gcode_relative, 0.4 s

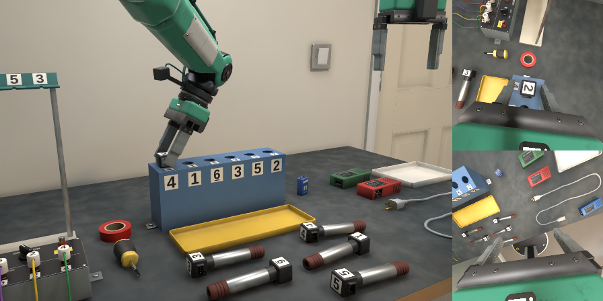R 578 -71 328, 0 0 -100, 0 -100 0, 110. L 707 380 148, -11 49 -86, 98 21 0, 56. Camera -44 450 344, 94 -25 -24, -26 -97 -1

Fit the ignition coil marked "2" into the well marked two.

T1 G91 G1 X-0.4 Y-0.2 Z0.0
T2 G91 G1 X-0.3 Y0.0 Z-0.2 A0.0 B0.1 C-0.2 S15.9
